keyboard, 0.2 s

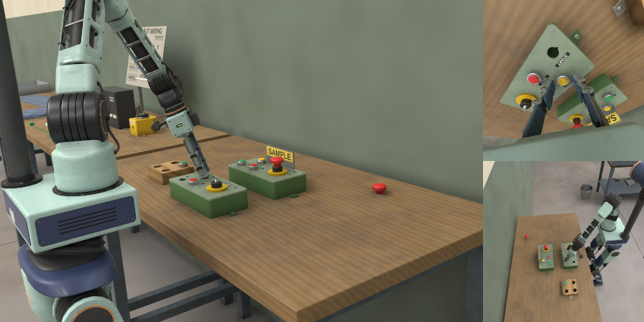R -144 436 1526, 33 94 0, 1 -1 100, 44. Base. Camera 522, -2 27 96, 100 7 0

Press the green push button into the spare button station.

-
